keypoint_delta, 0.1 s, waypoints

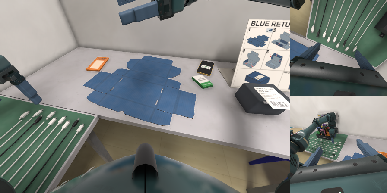R -49 33 319, -96 23 -15, -19 -16 97, 110. L -369 226 214, 0 100 0, -100 0 0, 110. Base. Head 0 45. Camera 365, 0 71 71, 100 0 0

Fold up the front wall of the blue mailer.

R520512506499531519503492510 B500500500 E501500
